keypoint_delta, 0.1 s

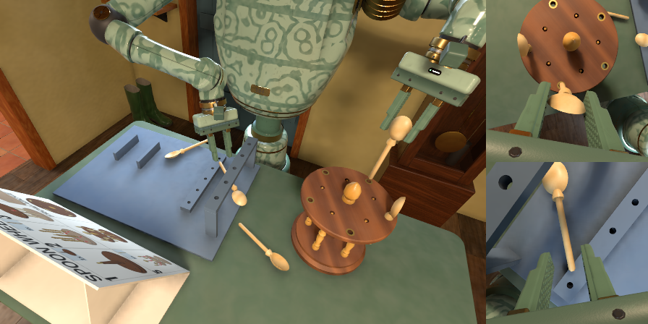R -26 509 558, 19 91 -36, -88 0 -47, 31. L 303 281 398, -26 94 -21, -65 -1 76, 36. Camera 581, 4 69 72, 100 -6 0

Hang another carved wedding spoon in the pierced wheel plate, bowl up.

R500502499500501500500501501 L500501500506499493493499508
